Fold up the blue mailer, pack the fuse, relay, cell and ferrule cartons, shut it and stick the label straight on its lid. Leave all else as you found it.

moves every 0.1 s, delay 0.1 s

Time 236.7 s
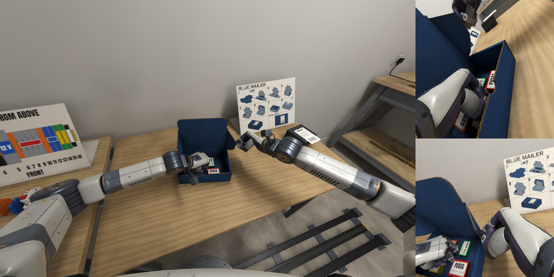C545 R530618358425565511508493599000t521544580i517550625m506543574r490540566l478539560e626587274 L497649348514598512425519437000t521456580i518454624m506456574r490460566l478461560e397600291 E500545

R464497504513513502500e458559494
R466495515514513500500i501496499e453551503
R470496524514511498500e450542508 Li498492502
R476499532512509497500e453532511
R481503537510508497500e458522513
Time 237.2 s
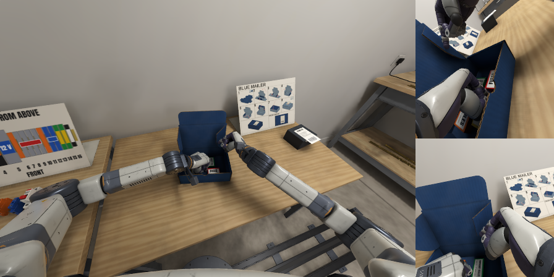C545 R514616364430559540527470591000t521544580i518545624m506543574r490540566l478539560e607613272 L497649347514598512425519437000t521456580i518454624m506456574r490460566l478461560e398600291 E500545

R488504529507505498500 Li498491502
R494503515i499501500
hold
Rm500501500 Li498490503
hold
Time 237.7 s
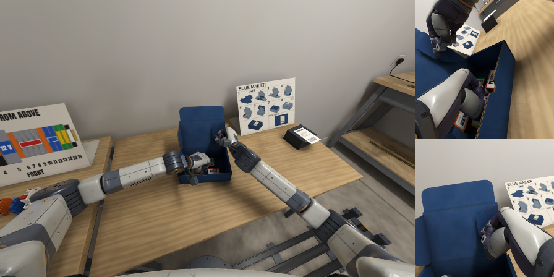C545 R510616373434557549532462587000t521543581i518544623m506543574r490540566l478539560e595619276 L497650348514598512425519437000t521456580i517454624m506456574r490460566l478461560e398600291 E500545

Ri499502501
Ri499503501 Li498490502
R502502499499499500500i499504501
R508500484496498501500i499504501
R516499470492495502500m500500501 Li498489503
R525499467489492503500i499505502
